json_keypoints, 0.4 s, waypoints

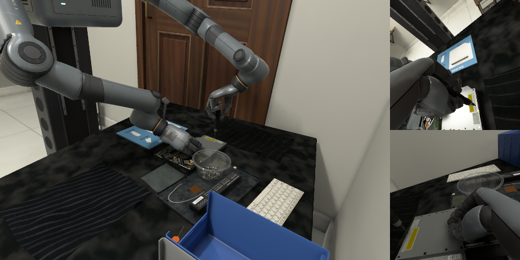R 471 158 533, 25 74 -63, 95 -32 1, 0, tips 17 42 123, 24 54 125, 6 44 71, -13 41 63. L 481 276 620, 0 -5 -100, 94 35 -1, 8, tips 16 -34 123, 24 -58 124, 6 -59 124, -14 -43 56. Base. Camera 883 -468 960, -50 74 -44, 81 59 7
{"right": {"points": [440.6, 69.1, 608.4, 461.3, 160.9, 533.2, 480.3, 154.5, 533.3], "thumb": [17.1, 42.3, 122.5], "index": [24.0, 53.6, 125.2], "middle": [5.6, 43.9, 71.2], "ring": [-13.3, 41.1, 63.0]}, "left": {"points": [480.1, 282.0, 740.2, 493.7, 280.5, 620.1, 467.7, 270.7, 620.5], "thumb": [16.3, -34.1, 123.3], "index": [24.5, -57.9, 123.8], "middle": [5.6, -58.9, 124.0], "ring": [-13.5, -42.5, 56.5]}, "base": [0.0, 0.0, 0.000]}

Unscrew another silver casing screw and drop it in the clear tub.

{"right": {"points": [440.8, 69.7, 607.3, 461.4, 161.3, 531.9, 480.5, 154.9, 532.1], "thumb": [16.2, 43.5, 122.3], "index": [24.1, 50.7, 124.2], "middle": [5.6, 43.9, 71.6], "ring": [-13.2, 41.1, 62.9]}, "left": {"points": [473.1, 279.2, 739.1, 482.5, 284.1, 619.2, 473.1, 266.4, 619.4], "thumb": [23.3, -71.1, 104.3], "index": [23.5, -39.7, 115.7], "middle": [5.6, -39.7, 113.3], "ring": [-13.4, -42.4, 56.6]}, "base": [0.0, 0.3, 0.000]}
